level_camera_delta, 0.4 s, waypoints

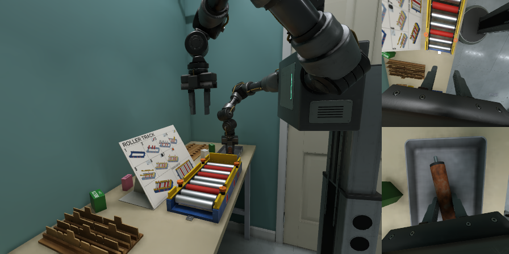R 256 430 1298, 5 97 25, 98 0 -20, 31. L 28 64 643, 0 100 0, 89 0 -46, 40. Base. Camera 452, -1 18 98, 100 5 0

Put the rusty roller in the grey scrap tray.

R500500500499500501519 L500501500500501500500 B500500500
